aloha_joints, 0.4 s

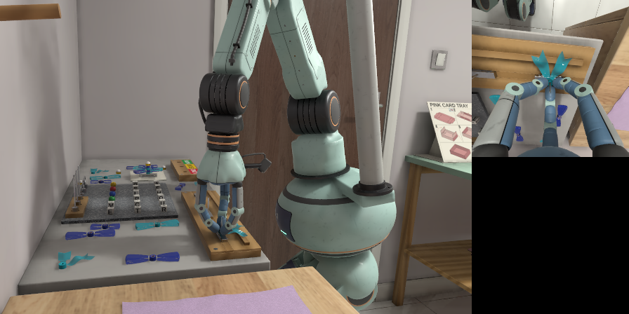R joints -50 20 118 -14 35 -12, 251 323 43, 0 0 -100, 29 96 1, 6, tips 0 -13 147, 10 7 148, -7 4 146. Torso joints 177. Base. Camera 333 1022 314, -15 -97 -19, -99 14 4
[-0.866, 0.351, 2.064, -0.250, 0.613, -0.213, 0.04, 0.000, -0.013, 0.147, 0.010, 0.007, 0.148, -0.007, 0.004, 0.146, 0.177, 0.000, 0.000, 0.000]

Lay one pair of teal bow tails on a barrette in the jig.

[-0.865, 0.355, 2.065, -0.252, 0.606, -0.211, 0.00, 0.000, -0.011, 0.147, 0.008, 0.005, 0.147, -0.007, 0.004, 0.146, 0.177, 0.000, 0.000, 0.000]
